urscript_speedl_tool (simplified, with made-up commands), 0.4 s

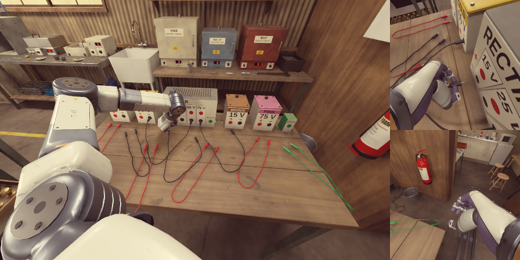R 522 246 107, 4 86 50, 100 0 -9, 22, tips 15 29 124, 21 65 126, 4 65 125, -12 66 122, -28 68 109. L -132 512 610, 24 88 40, 96 -29 5, 1, tips 16 -34 106, 19 -56 109, 7 -45 63, -10 -43 55, -22 -42 51. Base. Head 39 41. Camera 548, 0 66 75, 100 0 0

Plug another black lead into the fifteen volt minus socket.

right: speedl(in_tool([0.000, 0.000, 0.000, 0.00, 0.00, 0.00]), a=5)
right: rq_move(198)
right: set_thumb([0.000, 0.000, 0.000])
right: set_index([0.000, 0.000, 0.000])
right: set_middle([0.000, 0.000, 0.000])
right: set_ring([0.000, 0.000, 0.000])
right: set_little([0.000, 0.000, 0.000])
left: speedl(in_tool([0.058, 0.008, 0.026, -0.10, 0.25, 0.12]), a=5)
left: rq_move(254)
left: set_thumb([0.000, 0.000, 0.000])
left: set_index([0.000, 0.000, 0.000])
left: set_middle([0.000, 0.000, 0.000])
left: set_ring([0.000, 0.000, 0.000])
left: set_little([0.000, 0.000, 0.000])
set_base([0.000, 0.000, 0.000])
set_head([0.00, 0.00])
